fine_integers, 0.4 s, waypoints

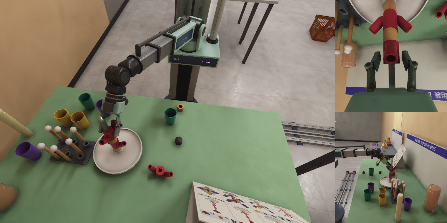R 829 -282 211, 69 -11 -71, 16 99 0, 55. Base. Camera 1118 -15 815, -57 -6 -82, -13 99 2
82858,-28211,21098,1851,23592,-742,5482,0,0,0

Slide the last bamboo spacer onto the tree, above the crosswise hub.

75385,-25788,25165,3095,23521,-1137,5479,0,14,0
